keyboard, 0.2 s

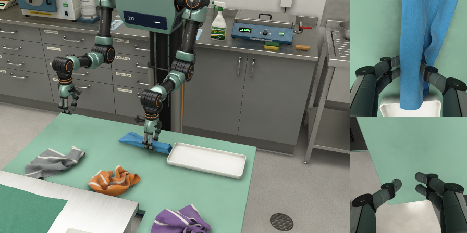R -489 947 1497, 0 100 0, -40 0 -92, 22, tips 0 -21 145, 12 19 146, -12 19 147. L -90 1004 1304, 0 100 0, 43 0 90, 25, tips 0 24 146, 12 -18 147, -12 -18 147. Base. Camera 1884, 1 55 84, 100 -1 0

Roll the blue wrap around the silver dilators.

R> x1 L> r3 x15
